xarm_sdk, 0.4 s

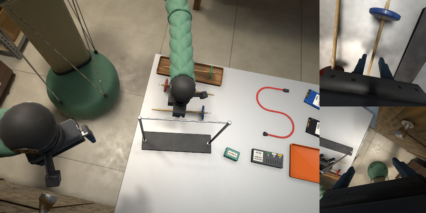R 779 -43 1150, 0 0 -100, 0 -100 0, 110. L 736 336 831, 1 1 -100, 81 -58 0, 36. Camera 985 96 1758, -30 18 -94, 49 87 1
right.set_servo_cartesian([779.3, -43.0, 1150.4, 179.9, 0.1, 0.1])
right.set_gripper_position(850)
left.set_servo_cartesian([735.6, 335.7, 831.0, 180.0, -0.5, 54.2])
left.set_gripper_position(275)

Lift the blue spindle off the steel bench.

right.set_servo_cartesian([779.2, -43.1, 1150.5, 179.9, 0.0, 0.0])
left.set_servo_cartesian([735.3, 336.2, 816.0, 179.8, -0.6, 54.2])
